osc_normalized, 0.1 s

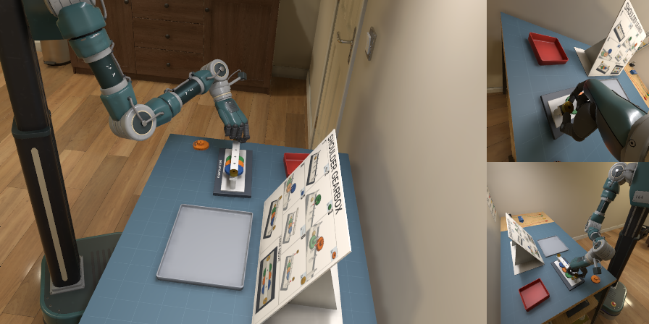R 495 -151 61, 0 0 -100, 36 -93 0, 10, tips 16 30 107, 18 64 108, 6 45 63, -10 43 56, -22 42 51. Base. Camera 84 -1275 801, 30 77 -57, 94 -32 7

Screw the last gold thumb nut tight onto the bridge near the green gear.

[0.001, -0.002, 0.001, 0.001, -0.001, 0.073, 0.75, -0.002, -0.009, 0.002, 0.000, 0.000, 0.000, 0.000, 0.000, 0.000, 0.000, 0.000, 0.000, 0.000, 0.000, 0.000, 0.000, 0.000, 0.000]
